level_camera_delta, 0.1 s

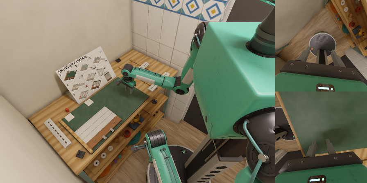R -67 890 788, 1 100 -1, -77 1 63, 35. L 74 813 266, 0 100 0, 0 0 100, 74. Base. Camera 980, 0 75 66, 100 0 0

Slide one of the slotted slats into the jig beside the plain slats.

R550500530500500500527 L500500500500500500500 B500500500
